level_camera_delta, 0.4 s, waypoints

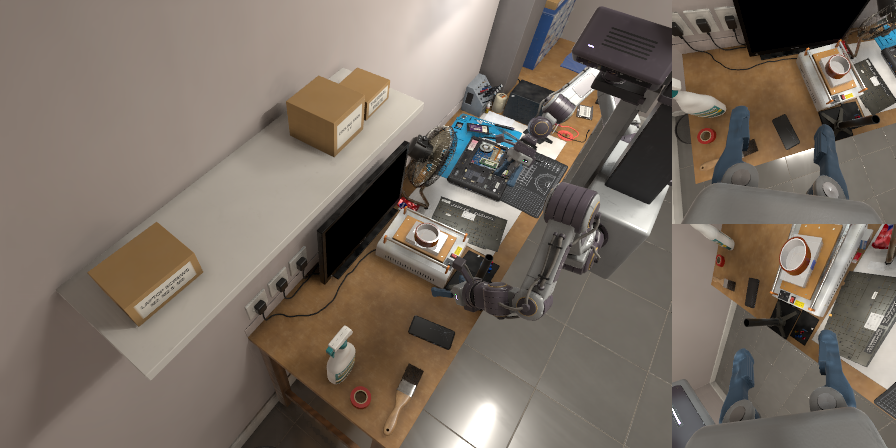R 527 1015 957, -44 80 -40, -12 39 91, 72. L 283 987 551, -37 72 59, 89 10 44, 72. Base. Camera 1366, -1 79 61, 100 1 0

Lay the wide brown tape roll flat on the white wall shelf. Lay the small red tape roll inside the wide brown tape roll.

R500500500 L500500500 B484621501
